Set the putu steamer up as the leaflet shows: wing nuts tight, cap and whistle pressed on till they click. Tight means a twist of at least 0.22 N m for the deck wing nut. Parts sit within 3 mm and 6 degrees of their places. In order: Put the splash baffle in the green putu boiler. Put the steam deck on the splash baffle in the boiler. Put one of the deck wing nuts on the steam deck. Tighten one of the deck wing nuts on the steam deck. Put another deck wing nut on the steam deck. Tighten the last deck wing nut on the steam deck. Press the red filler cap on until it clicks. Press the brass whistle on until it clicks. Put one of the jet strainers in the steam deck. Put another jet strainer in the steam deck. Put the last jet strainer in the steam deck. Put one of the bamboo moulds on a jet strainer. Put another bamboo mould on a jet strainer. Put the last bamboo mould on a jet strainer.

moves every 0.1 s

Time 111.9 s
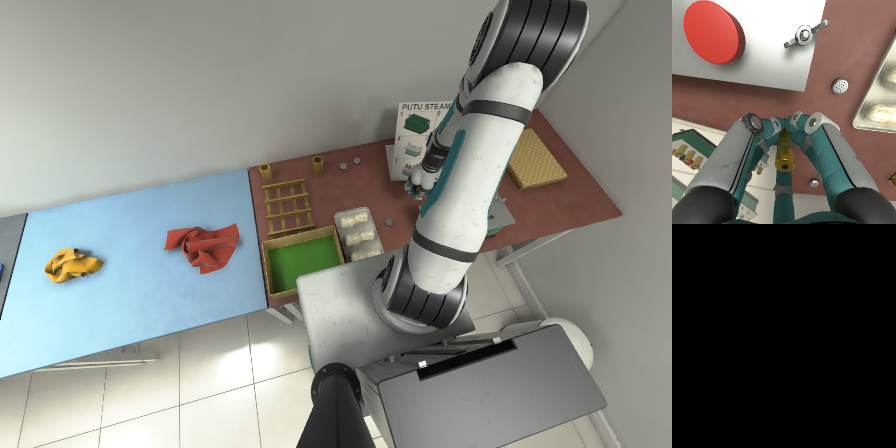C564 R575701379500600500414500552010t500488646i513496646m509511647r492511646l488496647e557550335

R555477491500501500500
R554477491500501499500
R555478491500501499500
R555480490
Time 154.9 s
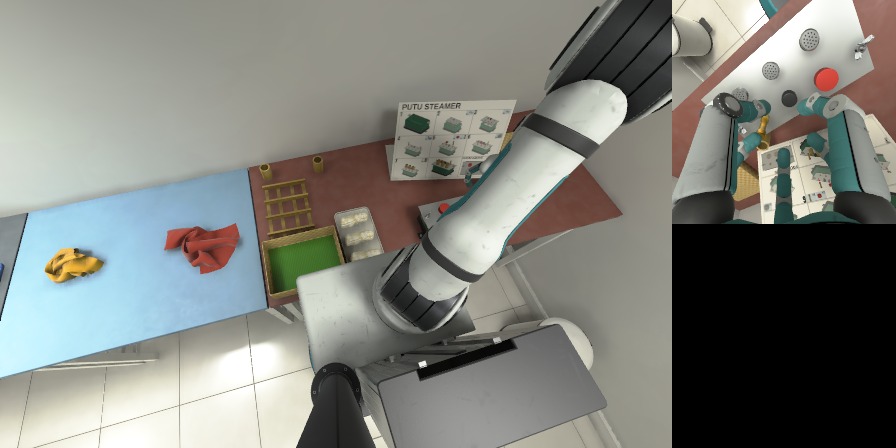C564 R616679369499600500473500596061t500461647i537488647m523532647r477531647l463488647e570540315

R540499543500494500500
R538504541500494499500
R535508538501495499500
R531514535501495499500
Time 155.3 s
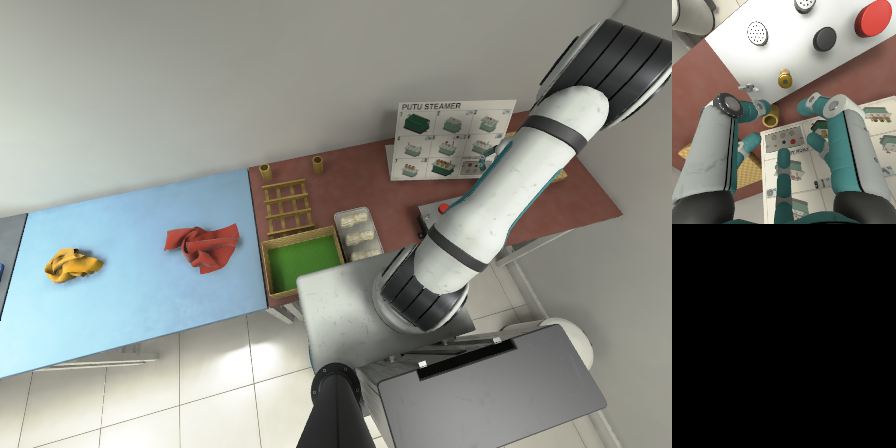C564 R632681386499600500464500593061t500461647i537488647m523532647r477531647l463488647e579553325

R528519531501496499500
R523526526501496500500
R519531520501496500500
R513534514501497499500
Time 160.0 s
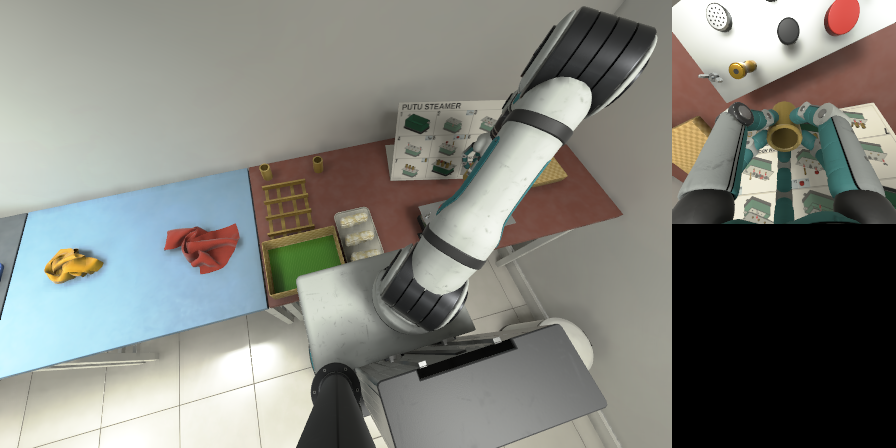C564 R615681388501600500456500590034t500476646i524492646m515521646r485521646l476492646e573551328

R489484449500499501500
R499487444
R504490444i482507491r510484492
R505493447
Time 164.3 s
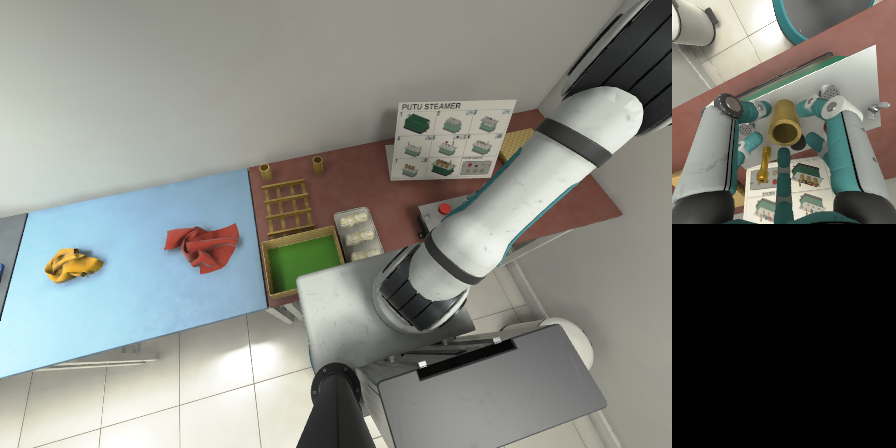C564 R614687350500600500455500589059t500462646i535488647m522531646r478530647l465488646e573540311

R487475506500497499500
R474481513500494500500
R462491521500492501500
R453500527500490500500
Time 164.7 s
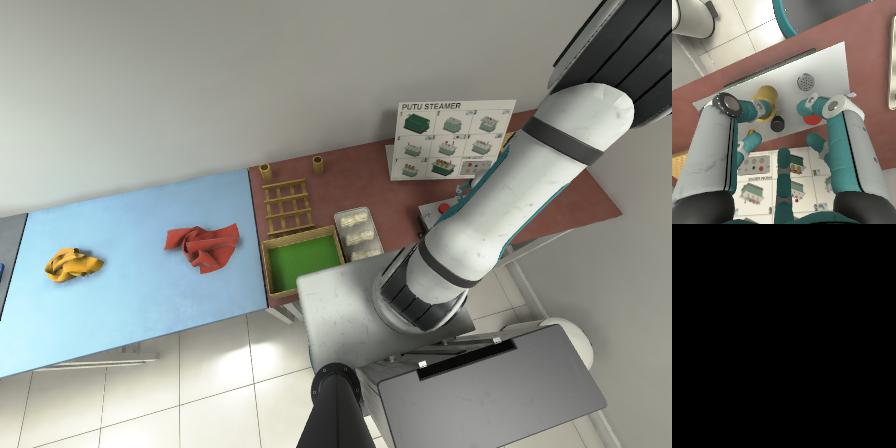C564 R604679356500600500448500586061t500461646i536488647m523531646r477531647l464488647e564535310

R448505529500489500500
R447506529500487501500
R447507529500486501500
R447508529501486501500
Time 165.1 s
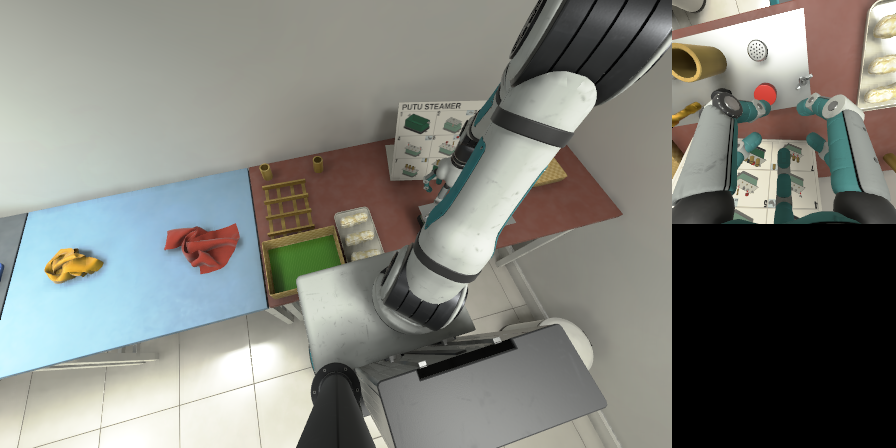C564 R581682369501600499433501575061t500461646i536488647m523531646r477531647l464488647e556536317

R447508529501485501500
R448508530501484501500
R448508530500484501500
R448508529500484501500
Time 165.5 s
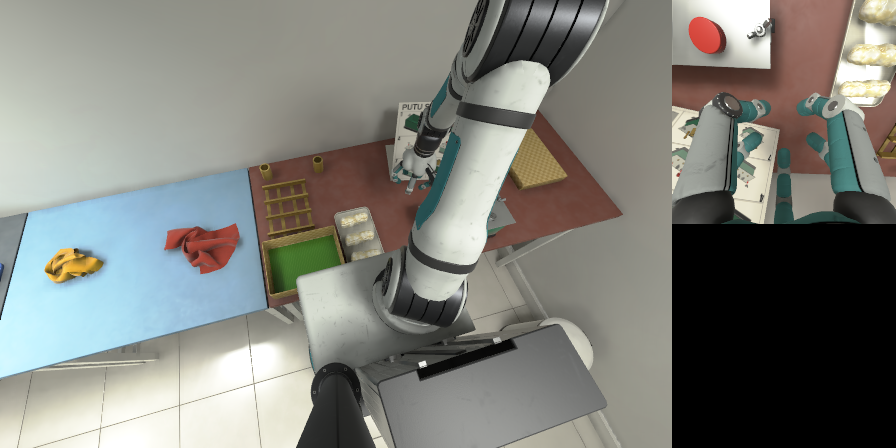C564 R559686382501600499418501557061t500461646i536488647m523531646r477531647l464488647e546539325

R448508529501484501500
R448508529501484501500
R448507529501484500500
R449507529500484500500
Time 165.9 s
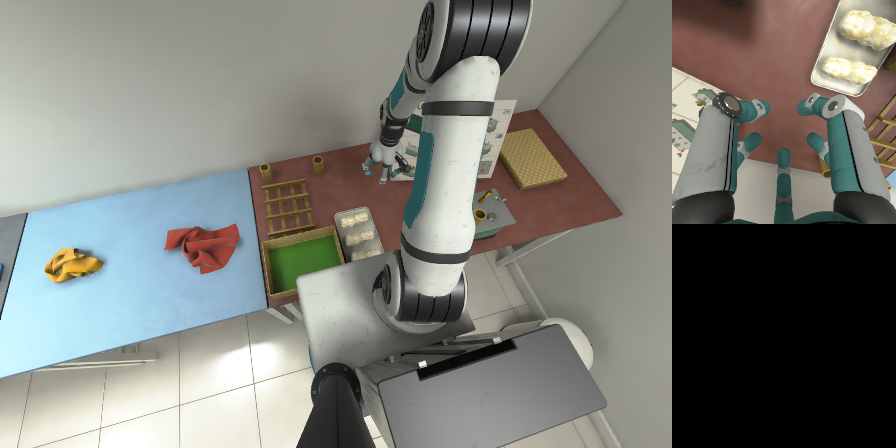C564 R536689394501600500407501536061t500461646i536488647m523531646r477531647l464488647e536545333

R449507529500484501500
R448508529500484501500
R448508529501485501500
R449507529501486501500
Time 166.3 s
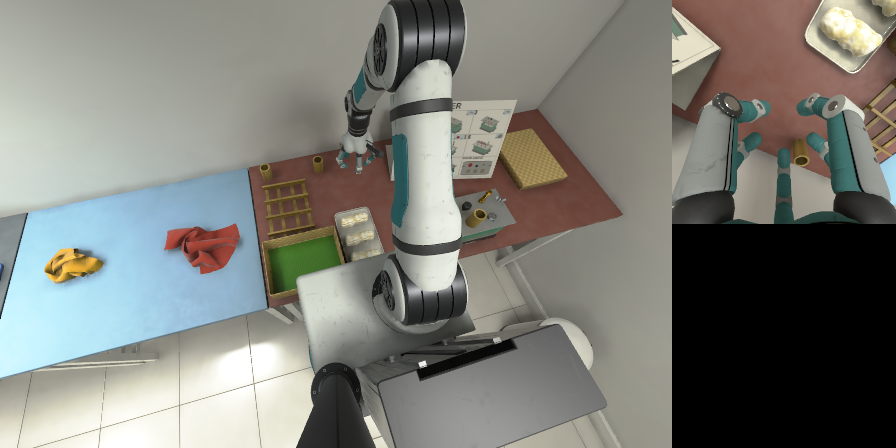C564 R513693407501600499401501513061t500461646i536488647m523531646r477531647l464488647e525554341

R449507529501486501500
R450509528500487501500
R452510527500489501500
R458513524501491501500
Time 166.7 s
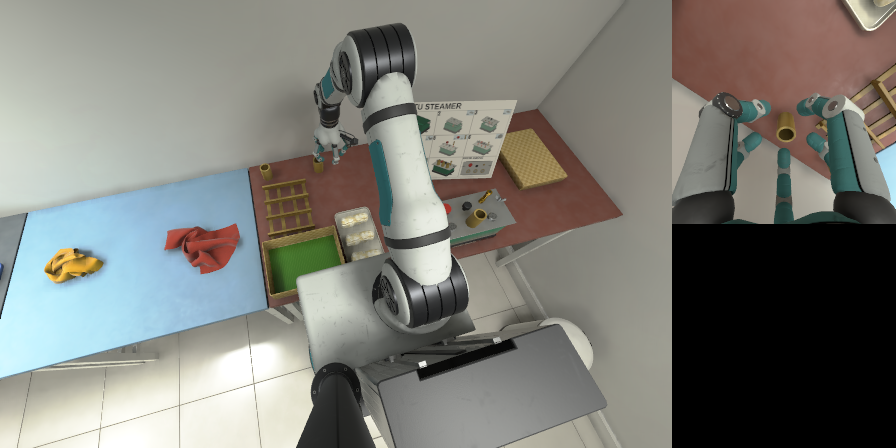C564 R491697420501600499400501494061t500461646i536488647m523531646r477531647l464488647e514566348

R466517519501492501500
R479520512501495501500
R490521506501497500500
R498516502
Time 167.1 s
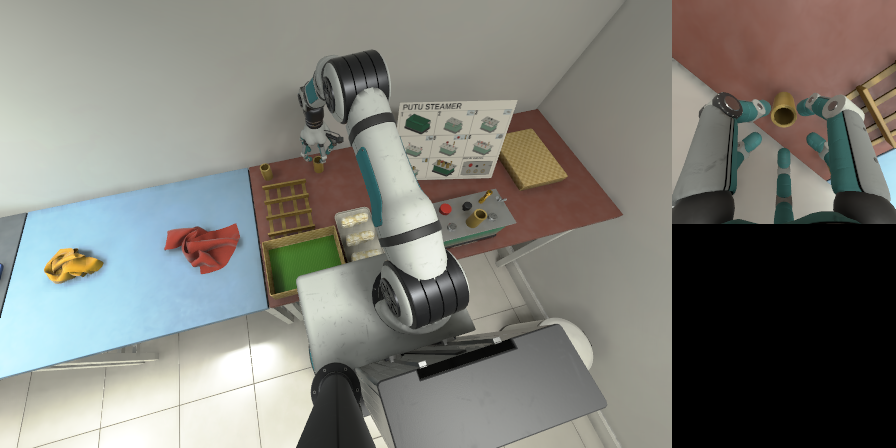C564 R481706426501600500401501485061t500461646i536488647m523531646r477531647l464488647e508578352

R501510500500499501500
R501504499
hold
hold
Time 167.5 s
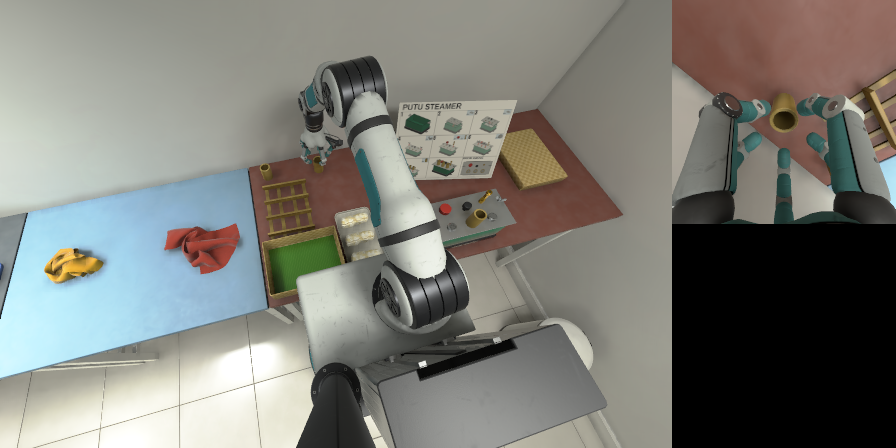C564 R480709426500600500401500484061t500461646i536488647m523531646r477531647l464488647e508580353

hold
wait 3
R503498499
hold
hold
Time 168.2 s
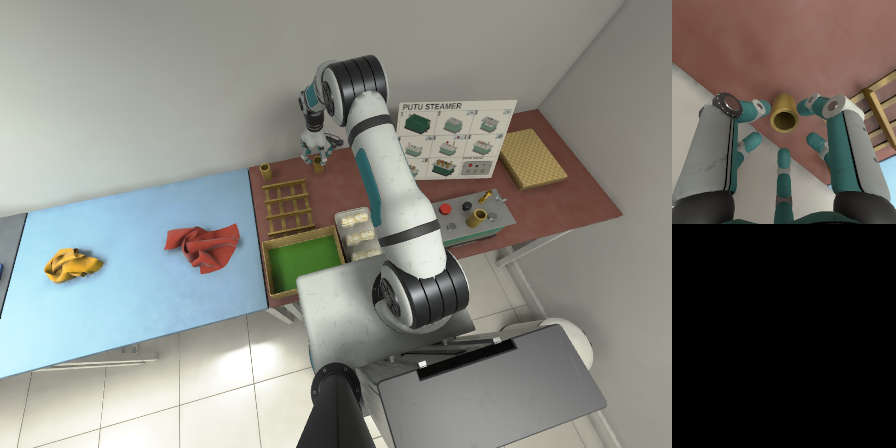C564 R481709426500600500401500485061t500461646i536488647m523531646r477531647l464488647e508580353

hold
R502506500t500503500i496501500m498497500r502497500l503501500
R502513500t500504500i495502500m497496500r503496500l505502500
R502516499t500504500i495502500r503496500
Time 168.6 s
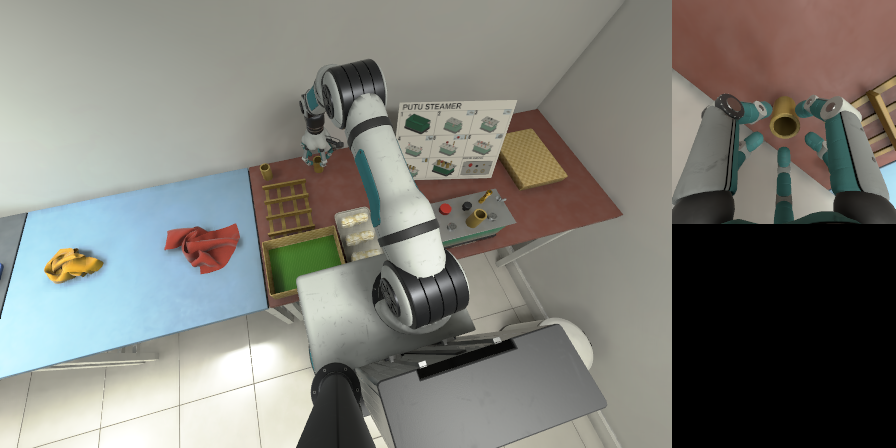C564 R481712426500600500401500485055t500464646i533489647m521529646r479528647l467489647e508582354

R501515499t500504500i495502500m497496500r503496500l505502500
R502512499t500504500i495502500m497496500r503496500l505502500
R501507499t500504500i495502500m497496500r503496500l505501500
R501503499t500504500i495502500m497496500r503496500l505501500
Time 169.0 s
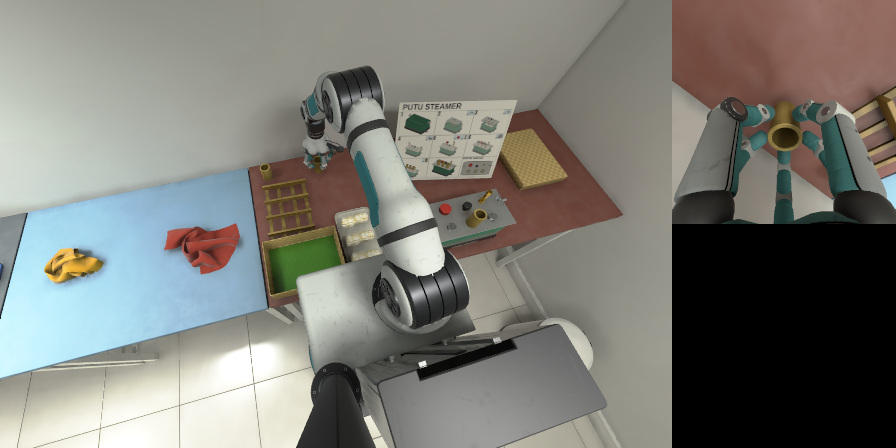C564 R481717425500600500401500485044t500469646i527491647m517524646r483524647l472491647e507586355

Rt500504500i495502500m497496500r503496500l505501500
R501499500t500504500i494502500m497496500r503496500l505502500
Rt500504500i499500499m500499500r503496500l500501500
Rt500504500i499500499m500500499r500500499
Rt500501500i497501499m499498499r502498499l502501499
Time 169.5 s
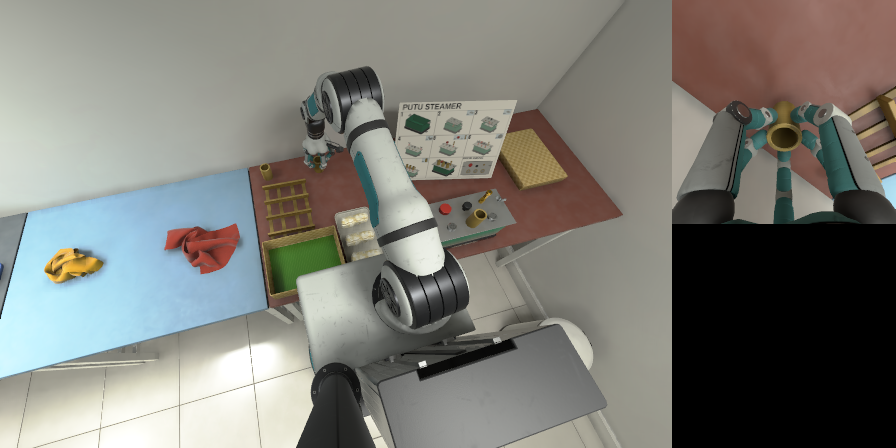C564 R481718426500600500401500485038t500474647i526492647m517523647r484522647l474492647e507586355

R501498499t500504498i489504496m494492497r506492496l510503496
R501491499t500509495i483506492m490486493r510486492l517505492
R501481499t500512494i479507489m488483490r512483490l520506490
R502468499
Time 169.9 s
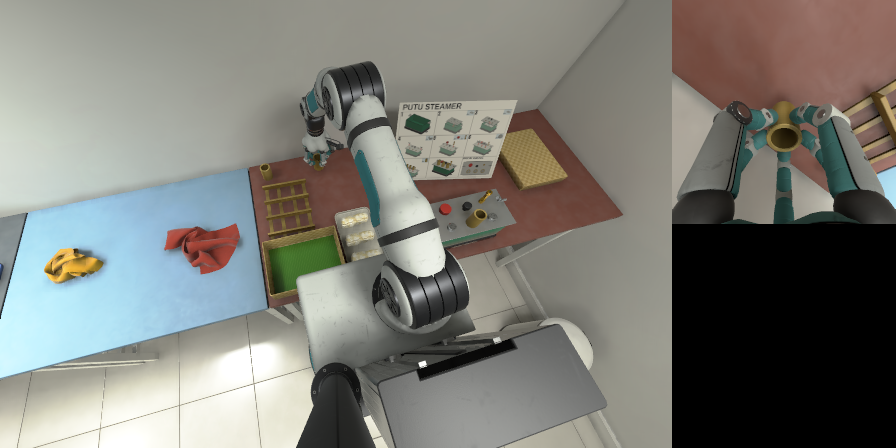C564 R481712425500600500401500485034t500475646i524492647m515521646r485520646l476492646e508583354

R503459498m489485491
R505452498
R508449496500500500500
R511451495
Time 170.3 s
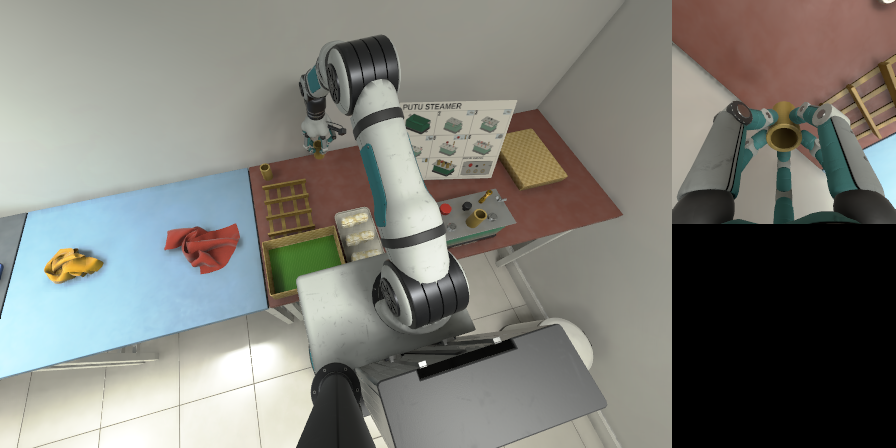C564 R483692425500600501401500485034t500475646i524492647m515521646r485520646l476492646e510569348

R515454493
R520459491
R524462488
R528468486
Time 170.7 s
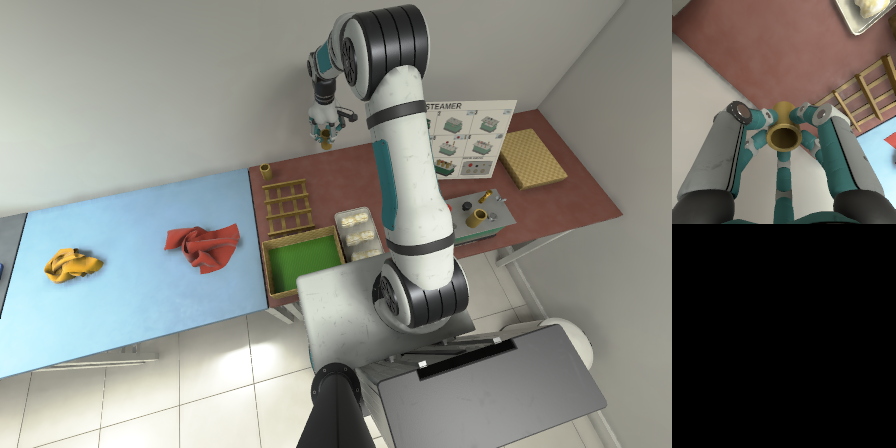C564 R492675421500600501401500485034t500475646i524492647m515521646r485520646l476492646e516556341

R532472485
R538478482
R543482479
R547488477i481508490
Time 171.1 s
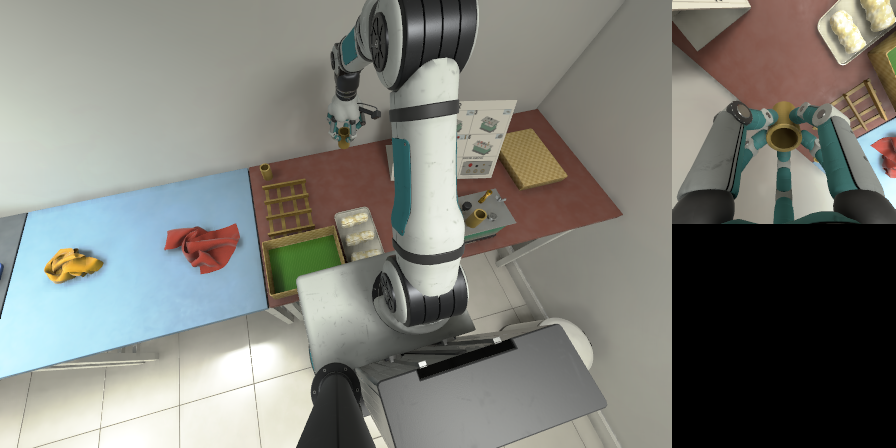C564 R508666413500600501401500485034t500475646i524492647m515521646r485520646l476492646e524545332

R550493477
R554497475
R556498473
R557499472500499499500
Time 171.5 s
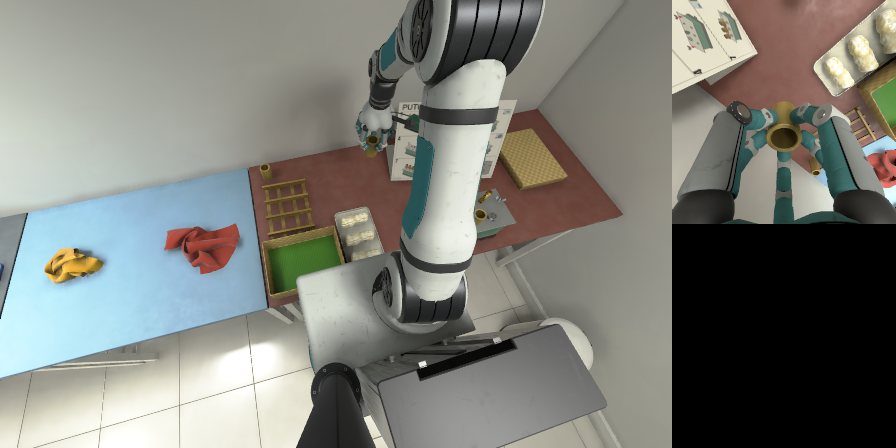C564 R531665402500600500401500484034t500475646i524492647m515521646r485520646l476492646e533538324

R557499473
R557499473
R557499472
R557499472
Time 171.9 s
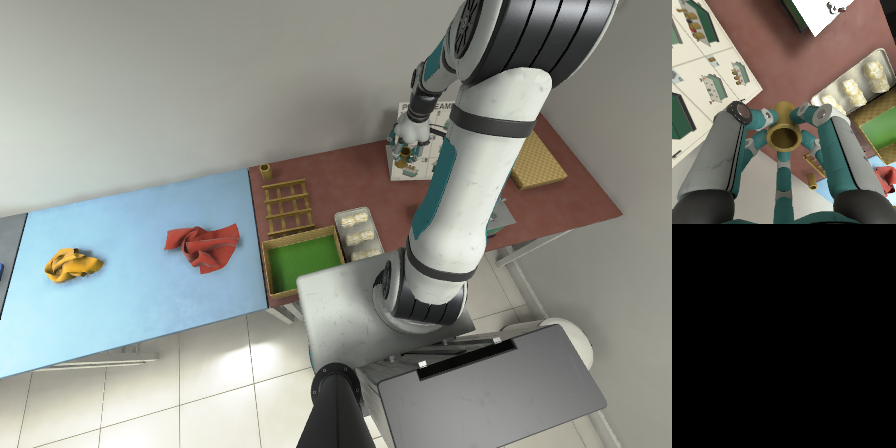C564 R556665391500600501401500484034t500475646i524492647m515521646r485520646l476492646e542534317

R557499473
R557499473
R557500473
R556499472
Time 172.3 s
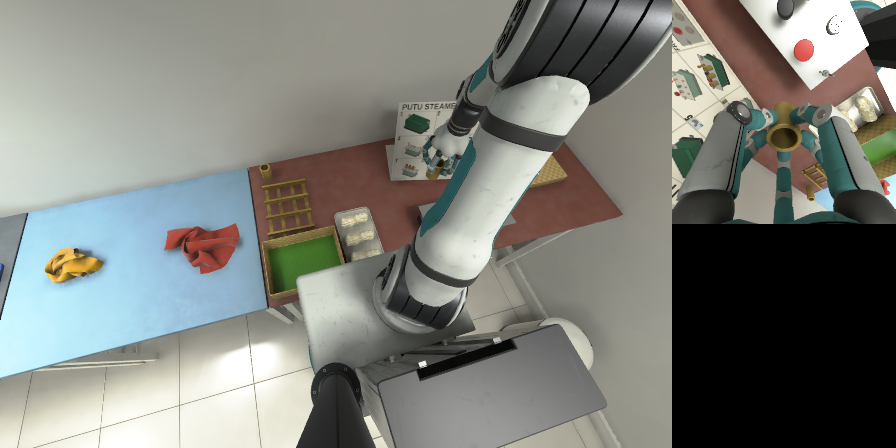C564 R580665379500600501401500484034t500475646i524492647m515521646r485520646l476492646e550532312

R556499472
R557499473499499499500
R557500473
R557503473
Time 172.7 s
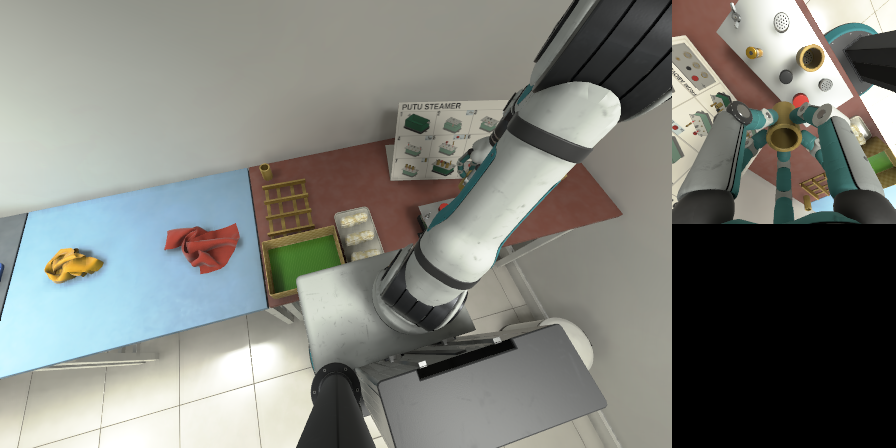C564 R605665368500600500401500483034t500475646i524492647m515521646r485520646l476492646e559533308

R556505474
R551509475
R546513478
R537518483
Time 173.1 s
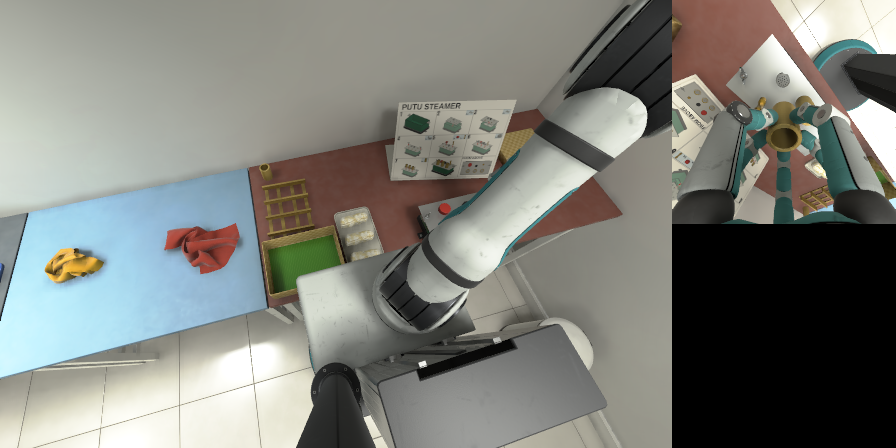C564 R626670358500600500401500483034t500475646i524492647m515521646r485520646l476492646e570537308

R527522487
R516524492
R508523496
R502517498
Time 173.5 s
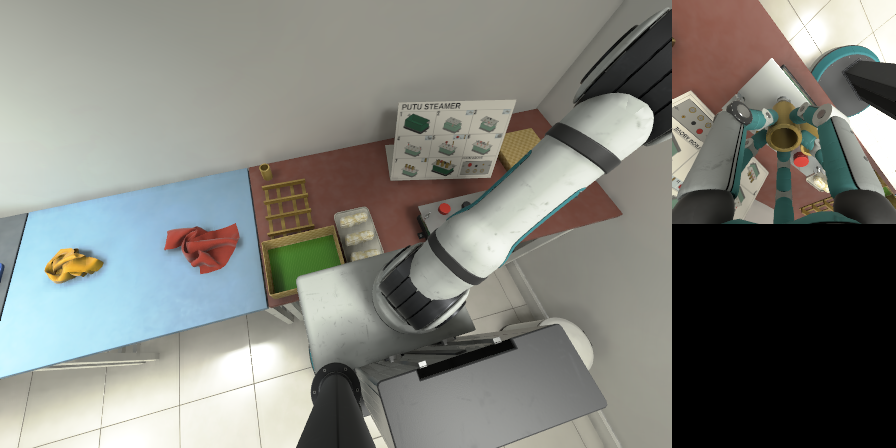C564 R633681355500600500401500483034t500475646i524492647m515521646r485520646l476492646e578543311

R500511499
hold
Rt500512494i481509489m490484491
hold
hold
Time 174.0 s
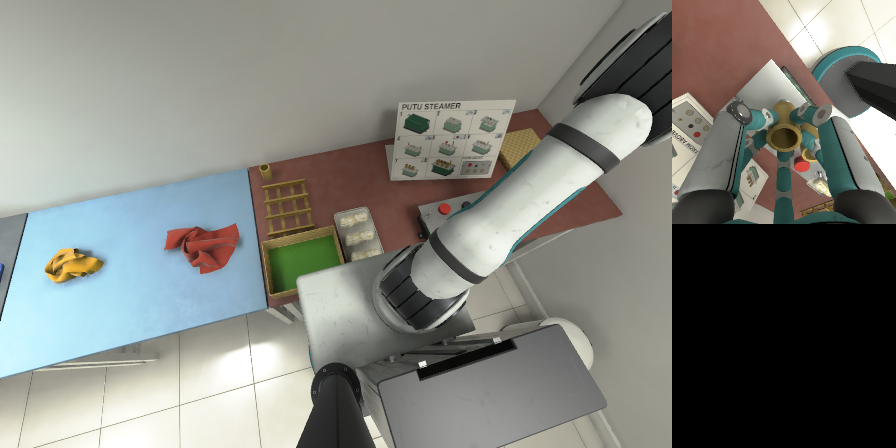C564 R633682355500600500401500483034t500475646i524492647m515521646r485520646l476492646e580544312

hold
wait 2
R497500499
hold
R498499500
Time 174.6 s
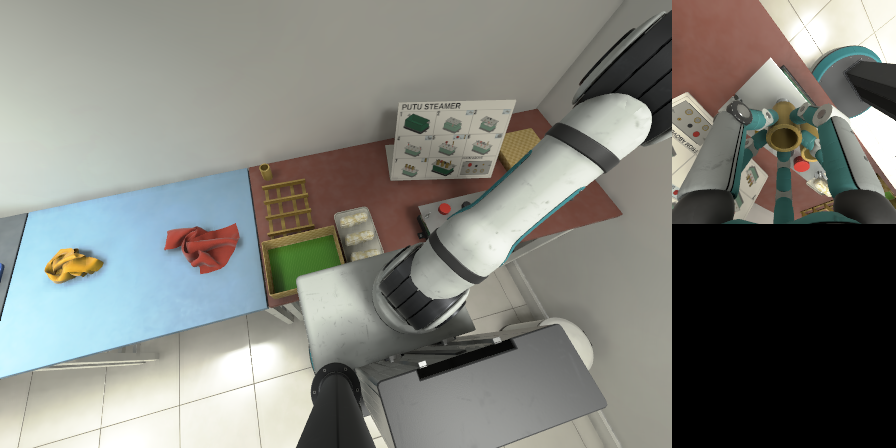C564 R632683355500600500401500483034t500475646i524492647m515521646r485520646l476492646e579544312

hold
hold
R499504500
R499509500501499501500
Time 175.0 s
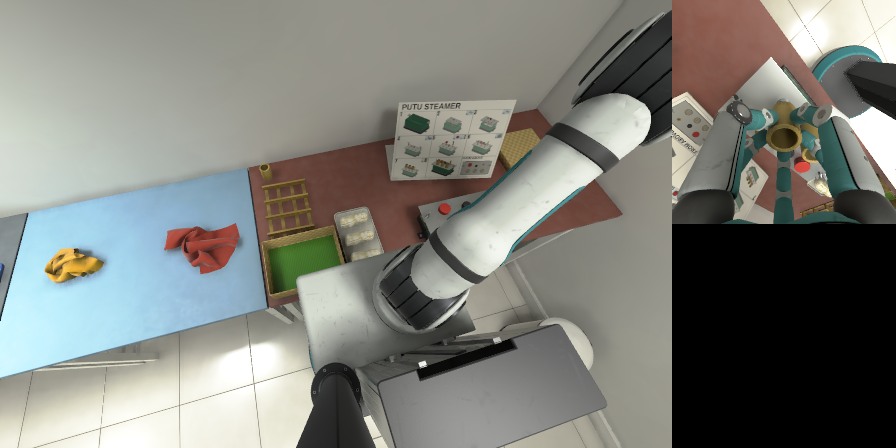C564 R632684355500600500402500483034t500475646i524492647m515521646r485520646l476492646e580544312

R499509500
R499507500500500500500
R499506500
R499505500
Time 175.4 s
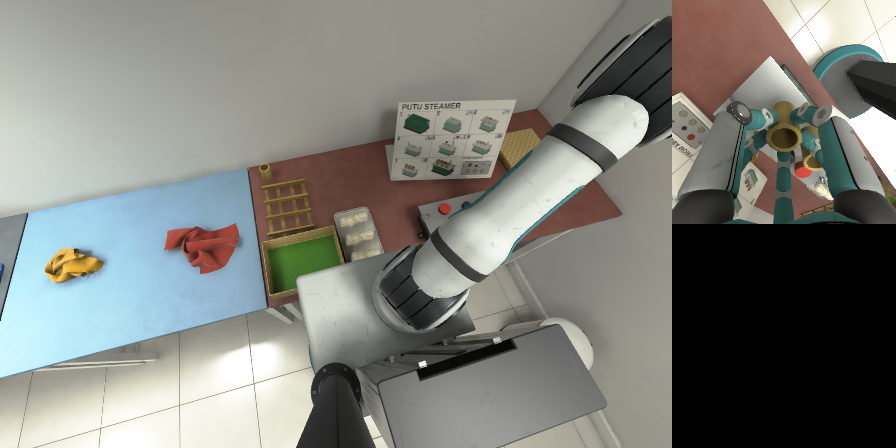C564 R632688355500600500402500482034t500475646i524492647m515521646r485520646l476492646e582547314

R499503499
hold
R499499499
hold
Rt500509496i486506493m493488494r509488494l514505493
R499502499t500503499i495502498m498496498r503496498l505502498
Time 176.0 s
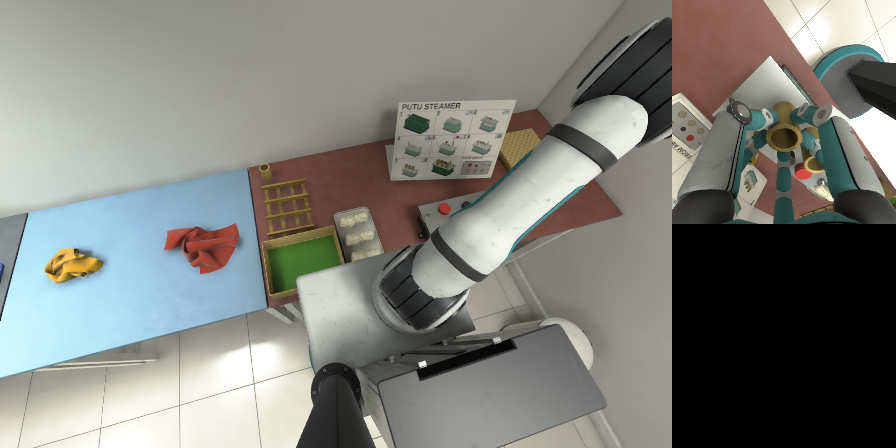C564 R632688355500600500402500482035t500475646i524492647m515521646r485520647l476492647e582547314

R499504499t500499500i501500500m500501500r500500499l500499500
R499504499r499500500l499500500
R499503499t500499500m500500499r499500500l499500500
R499502499i500500499m501500500r500501500l499500500
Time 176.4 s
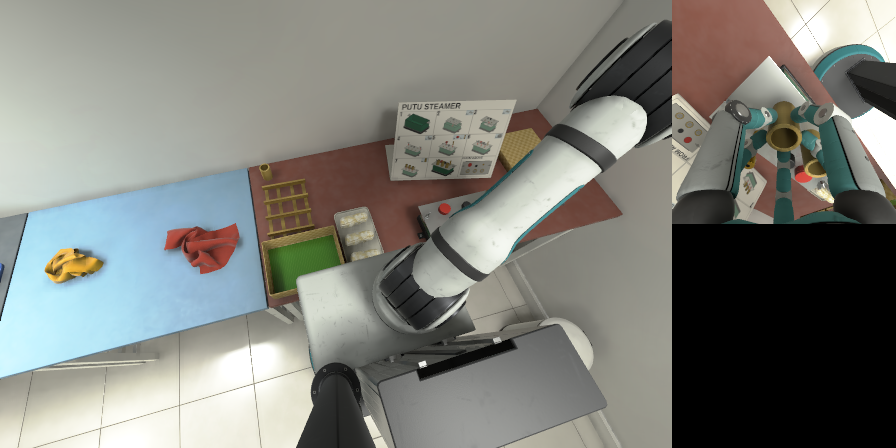C564 R632690355500600500402500482038t500473646i525492647m516523647r483522647l474491647e583548315

Rt500497500i503499500m502502500r499502500l498499500
Rt500492500i509497500m504505500r496506500l493498500
Rt500491500i509497500m505506500r495507500l493498500
Rt500494500
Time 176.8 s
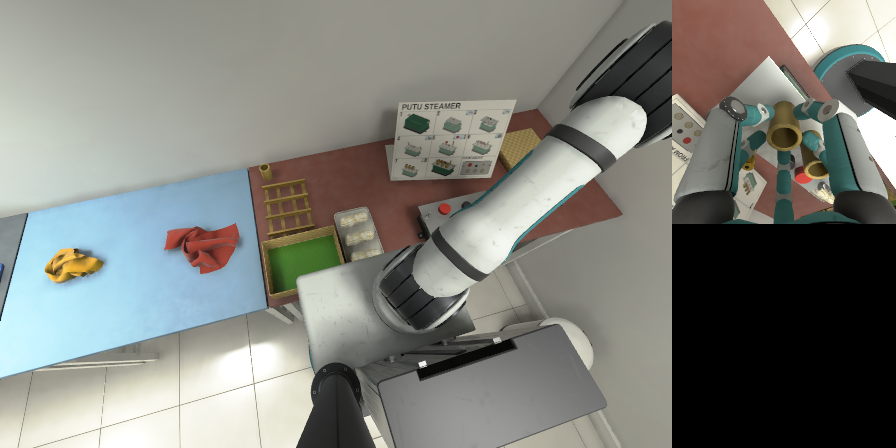C564 R632691355500600500402500482050t500466646i532490647m519527646r481526647l469489647e583548315

R499496500t500500501i501500499m501501500r499501499l499500499
R499488500t500498500i502499500m502502500r499502500l497499500
R497481500t500497500i503499500m502503500r498502500l497499500
R492478501i503499500r498503500
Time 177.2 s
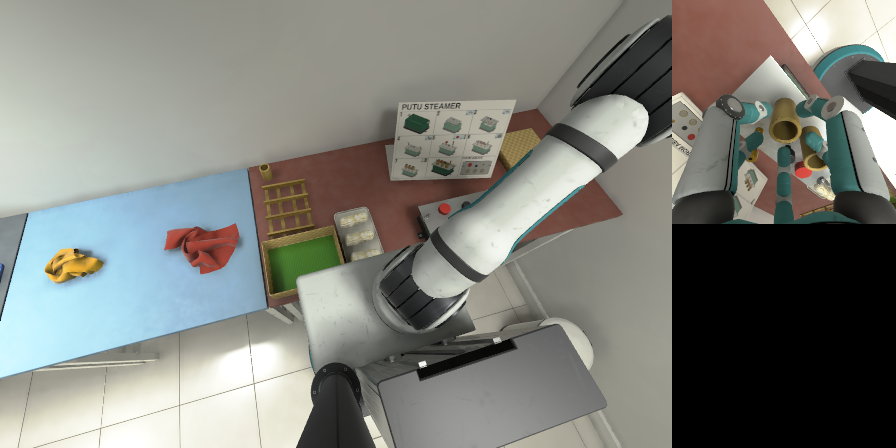C564 R631686356500600500402500482057t500463647i535489647m522530647r478529647l465489647e581546313

R482479504
R468485508l499500500
R455491512
R445496516
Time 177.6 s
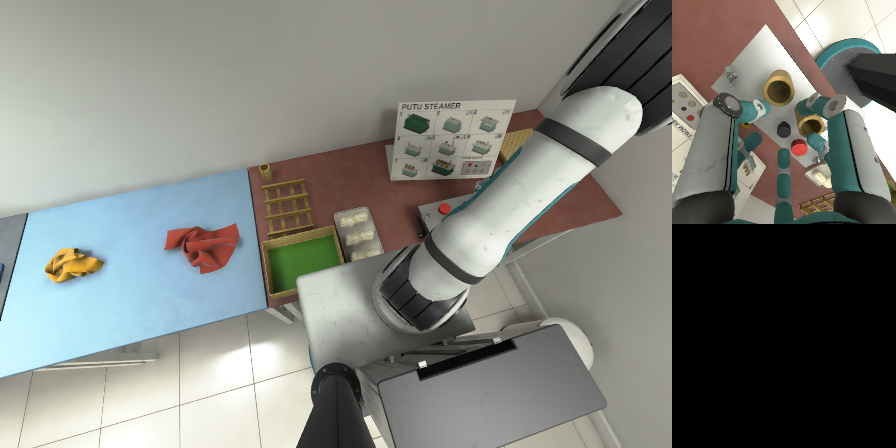C564 R619680359500600500402500482061t500462646i537488646m523531647r477531647l464488647e572540312

R440500517
R439502517
R440504517
R440505517
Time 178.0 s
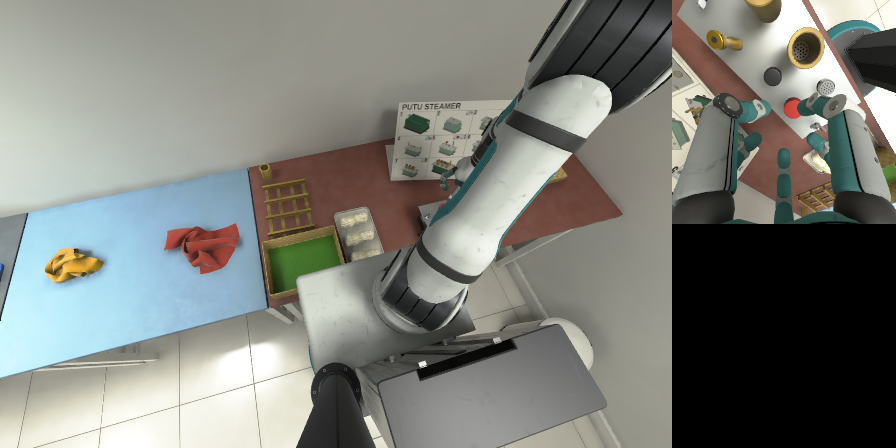C564 R593681367500600500402500482061t500462646i537488646m523531647r477531647l464488647e561537315

R440505517
R440505517
R440505517
R440506517
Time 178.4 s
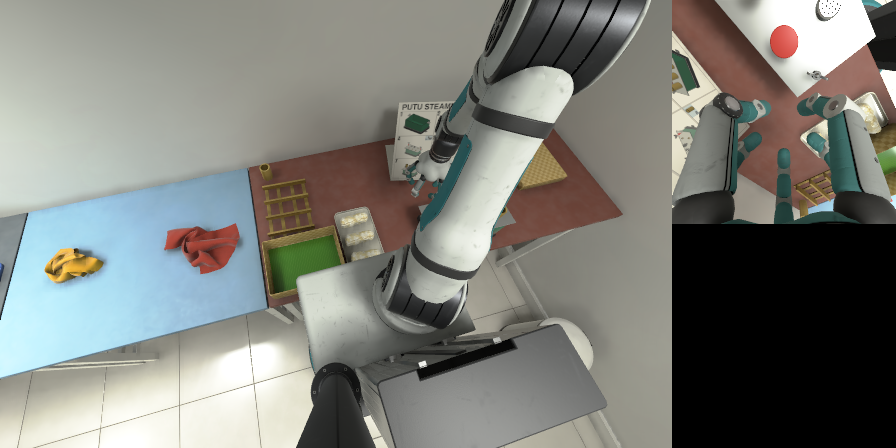C564 R567683374501600500402501482061t500462646i537488646m523531647r477531647l464488647e550536319

R440506517
R440505517
R440505517
R441505517
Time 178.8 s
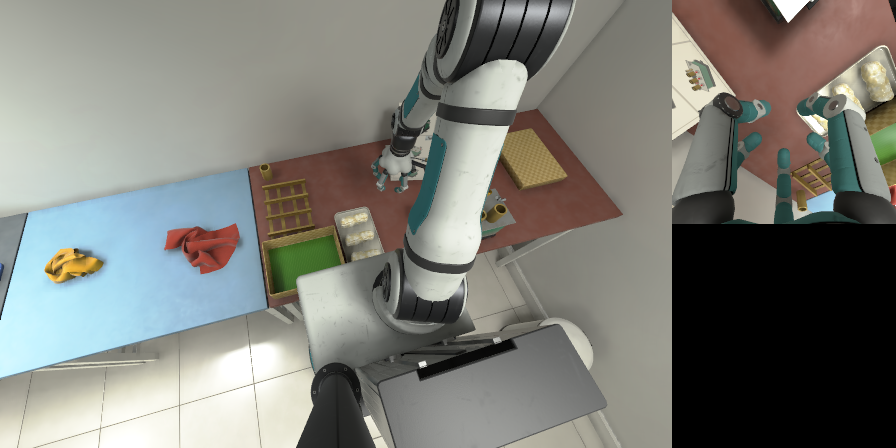C564 R541686382501600500402501482061t500462646i537488646m523531647r477531647l464488647e538538325

R441506517
R441506518
R441505518
R440505518
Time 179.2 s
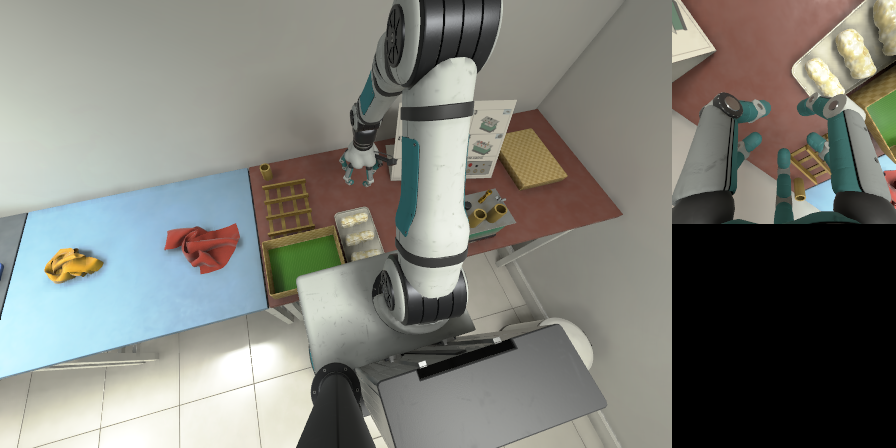C564 R516688389501600500402501482061t500462646i537488646m523531647r477531647l464488647e526543330

R440505517
R441505517501501501500
R442505517
R442505518
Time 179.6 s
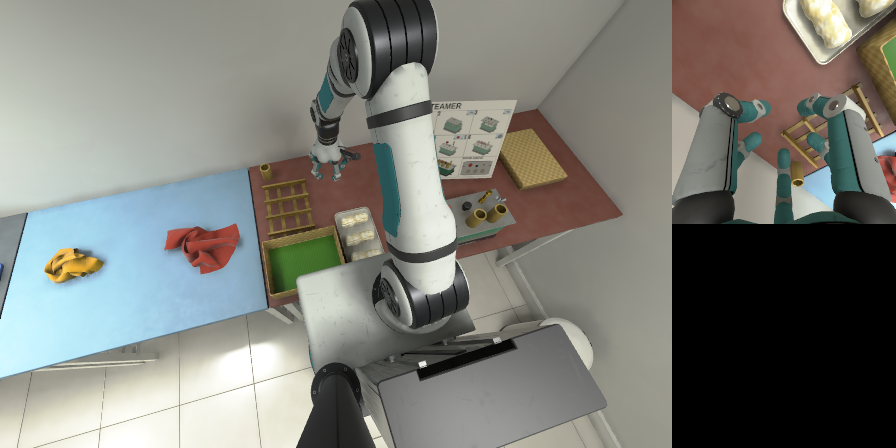C564 R490691396501600500401501483061t500462646i537488646m523531647r477531647l464488647e514550335

R441505518
R441505517
R442505517
R442506517
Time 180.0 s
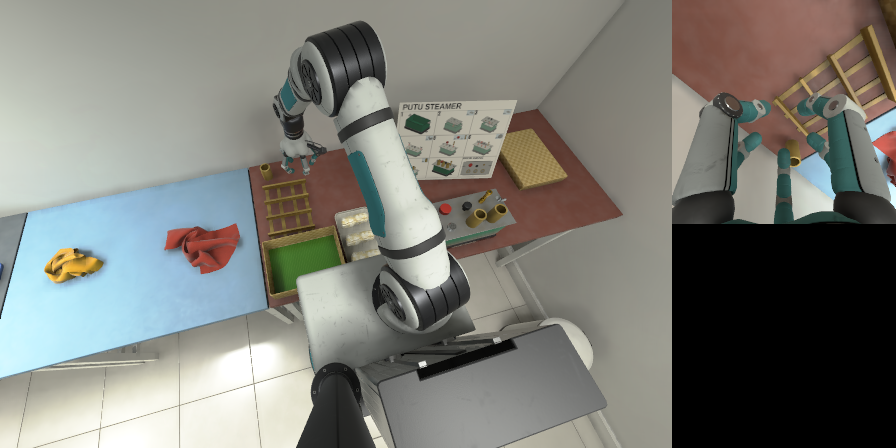C564 R464693404501600500401501483061t500462646i537488646m523531647r477531647l464488647e501561339

R442507517
R444508516
R448510515
R454513513
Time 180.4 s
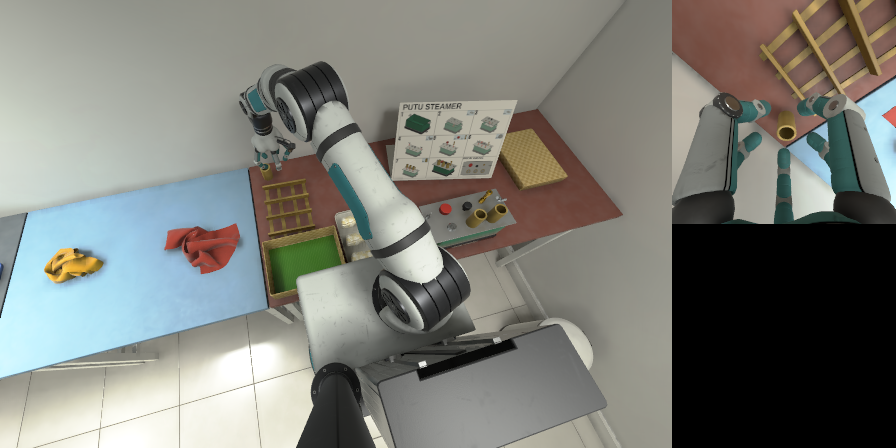C564 R439697411501600500401501483061t500462646i537488646m523531647r477531647l464488647e489578342

R464515510
R477518507
R488517504
R497513501
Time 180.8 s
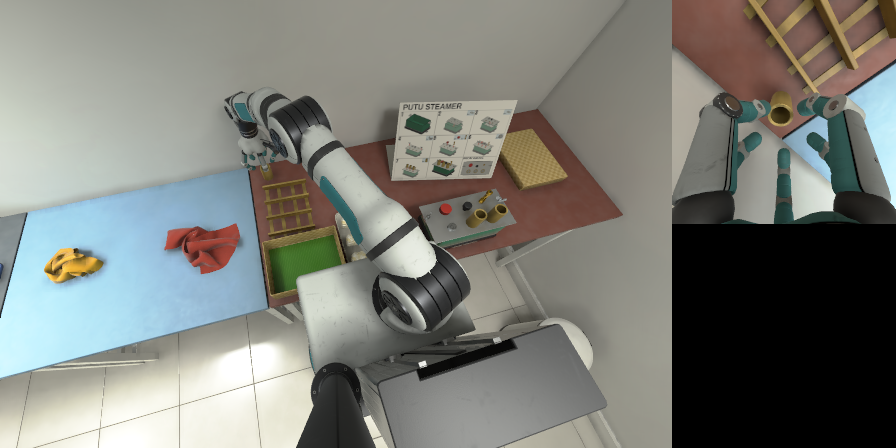C564 R427705415501600500401501483061t500462646i537488646m523531647r477531647l464488647e483594344

R500507500
R501503499500500501500
hold
hold
